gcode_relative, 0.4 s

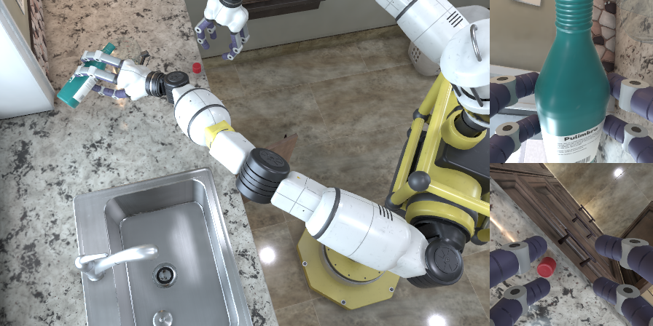R 912 -197 906, 14 3 -99, -99 3 -14, 57, tips 30 -41 234, 29 41 235, -29 40 235, -29 -41 235. L 1245 158 947, 97 13 -19, -16 -23 -96, 70, tips 30 49 234, 29 -46 233, -29 -48 233, -29 52 235. Camera 443 820 2199, 12 -42 -90, -91 -41 7

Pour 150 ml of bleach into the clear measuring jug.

T1 G91 G1 X0.0 Y0.0 Z0.0 A0.0 B0.0 C0.0 S56.5
T2 G91 G1 X-0.3 Y-0.9 Z-3.1 A-2.5 B0.4 C-0.3 S55.0
